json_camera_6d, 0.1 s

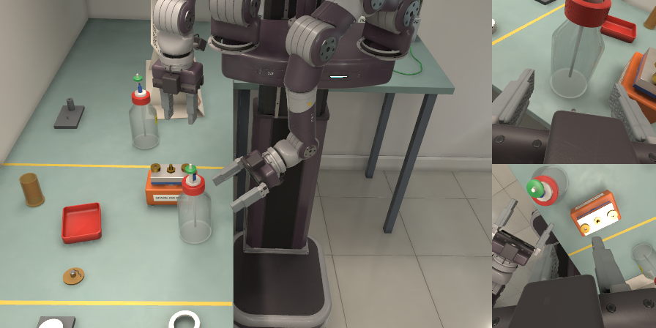R -143 -108 1054, -3 77 64, -96 -20 19, 44. L -47 69 1164, -83 54 -12, -47 -57 67, 94. Base. Camera 888, 4 -78 -63
{"right": {"position": [-0.143, -0.108, 1.054], "rotation": [-0.269, 0.607, -0.748, -0.963, -0.195, 0.188], "gripper": 0.044}, "left": {"position": [-0.047, 0.069, 1.164], "rotation": [-0.295, -0.616, -0.730, -0.466, -0.575, 0.673], "gripper": 0.094}, "base": [0.000, 0.000, 0.000]}

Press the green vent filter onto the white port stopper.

{"done": true}
